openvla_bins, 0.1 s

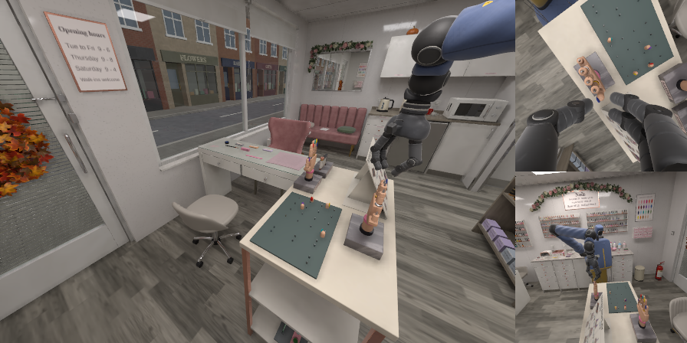R 447 -15 583, -1 87 50, -34 -47 81, 27, tips 0 -25 177, 15 24 178, -15 24 178. Camera 1413, 0 -88 -47

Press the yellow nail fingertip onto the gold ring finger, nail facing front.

121 129 142 128 119 122 40 128 130 127 128 126 127 128 126 127
